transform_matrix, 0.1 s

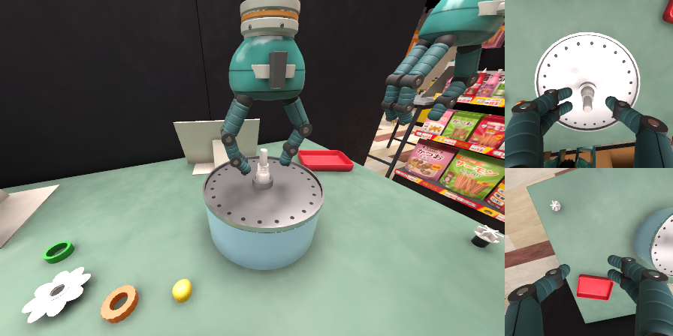R 419 -330 195, 0 0 -100, 0 100 0, 55, tips 0 -36 146, 12 35 147, -12 35 147. L 417 -78 135, 0 -1 -100, 1 -100 1, 48, tips 0 33 145, 12 -32 146, -12 -32 146. Base. Head -11 30. Camera 196 -17 251, 85 -16 -50, -19 -98 0
right matrix: -1.000 -0.005 0.004 0.419 -0.005 1.000 0.004 -0.330 -0.004 0.004 -1.000 0.195; gripper: 0.055; thumb: 0.000 -0.036 0.146; index: 0.012 0.035 0.147; middle: -0.012 0.035 0.147
left matrix: 1.000 0.011 0.004 0.417 0.011 -1.000 -0.008 -0.078 0.004 0.008 -1.000 0.135; gripper: 0.048; thumb: 0.000 0.033 0.145; index: 0.012 -0.032 0.146; middle: -0.012 -0.032 0.146
base: 0.000 0.000 0.000
head: -0.186 0.525

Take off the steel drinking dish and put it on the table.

right thumb: 0.000 -0.037 0.146; index: 0.012 0.036 0.147
left matrix: 1.000 0.011 0.004 0.417 0.011 -1.000 -0.008 -0.078 0.004 0.008 -1.000 0.119; gripper: 0.038; thumb: 0.000 0.029 0.145; index: 0.012 -0.028 0.146; middle: -0.012 -0.029 0.146
head: -0.184 0.524
